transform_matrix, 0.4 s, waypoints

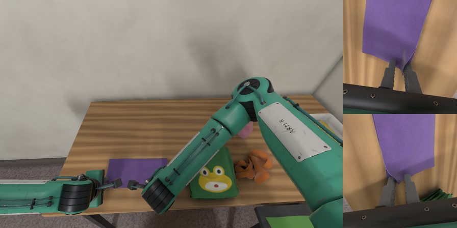R 391 11 786, 50 -6 -86, 87 1 50, 18. L 399 244 784, 49 0 -87, -87 0 -49, 18. Base. Head -3 46. Camera 135 -2 1433, 69 -4 -72, -5 -100 0
right matrix: 0.024 0.867 0.498 0.391 0.998 0.007 -0.060 0.011 -0.055 0.499 -0.865 0.786; gripper: 0.018
left matrix: 0.001 -0.870 0.492 0.399 -1.000 -0.001 0.001 0.244 0.000 -0.492 -0.870 0.784; gripper: 0.018
base: 0.000 0.000 0.000
head: -0.053 0.798

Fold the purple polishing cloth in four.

right matrix: 0.023 0.876 0.481 0.380 0.998 0.007 -0.060 0.011 -0.056 0.482 -0.875 0.801; gripper: 0.021
left matrix: 0.001 -0.900 0.435 0.388 -1.000 -0.002 -0.002 0.247 0.003 -0.435 -0.900 0.797; gripper: 0.020
